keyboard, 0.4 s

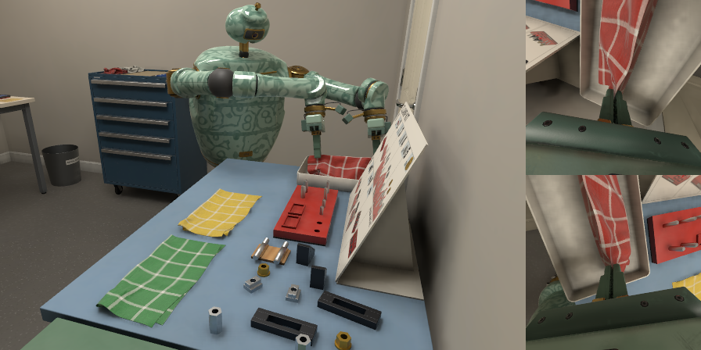R 182 349 1110, 8 94 -33, -26 -30 -92, 2. L 359 348 1059, 8 93 -35, 27 32 91, 3. Base. Camera 430, 1 36 93, 100 -2 0

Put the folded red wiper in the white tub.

R> d5 f19 w18 z3 L> d5 f19 w18 i1 z3
